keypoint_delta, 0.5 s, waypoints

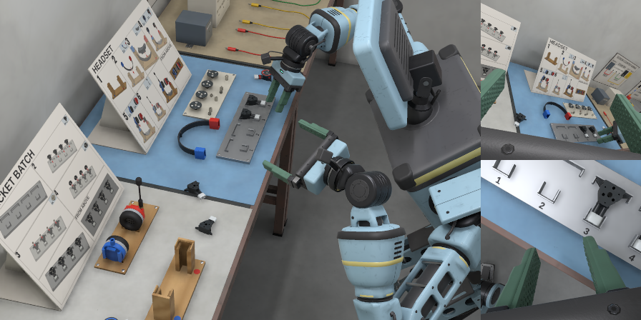R 138 1258 1705, -31 93 -17, -46 1 89, 46. L 125 956 1149, -72 7 69, 63 -36 69, 110. Base. Camera 1350, 2 66 75, 100 -3 0

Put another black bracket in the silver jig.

R417508336526497484493497460 L500501500 B500500500
